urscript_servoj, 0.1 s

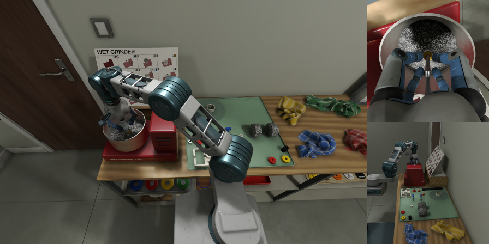R joints -3 -57 46 60 0 74 31, 469 446 173, 0 0 -100, 87 50 0, 37, tips 0 -29 157, 27 0 156, 0 27 156, -27 0 156. Torso joints 589. Base. Camera 15 163 774, 62 0 -79, -1 -100 0
servoj([-0.0608, -1.0013, 0.8020, 1.0408, 0.0024, 1.2980, 0.5361])
rq_move(197)
set_thumb([0.000, -0.029, 0.157])
set_index([0.027, 0.000, 0.156])
set_middle([0.000, 0.027, 0.156])
set_ring([-0.027, 0.000, 0.156])
set_torso([0.589])
set_base([0.000, 0.000, 0.0000])

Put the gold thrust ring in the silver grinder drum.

rq_move(180)
set_thumb([0.000, -0.033, 0.157])
set_index([0.034, 0.000, 0.157])
set_middle([0.000, 0.033, 0.157])
set_ring([-0.033, 0.000, 0.157])
set_base([0.000, 0.000, 0.0001])
